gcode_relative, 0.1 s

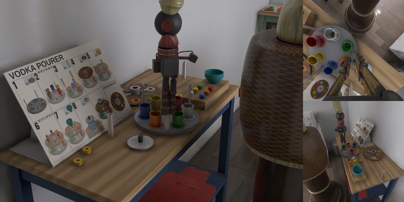R 416 114 920, 0 0 -100, -53 85 0, 17. Camera 37 1176 1448, 35 -84 -41, -93 -38 -1

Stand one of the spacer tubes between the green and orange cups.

G91 G1 X0.0 Y0.0 Z0.0 A0.0 B0.0 C0.0 S31.8
